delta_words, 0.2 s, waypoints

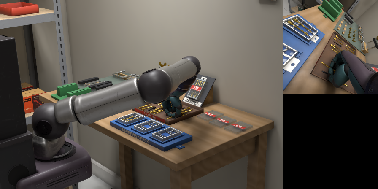R 94 652 1621, 9 99 -11, -58 14 80, 0, tips 17 38 106, 19 55 108, 7 43 74, -10 40 66, -22 39 59. Base. Camera 653, -1 32 95, 100 4 0

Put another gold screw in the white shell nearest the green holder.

R down 1 tipaway 0 open 1t500501500i500496500m500499500r500500500l501500499 B500500500
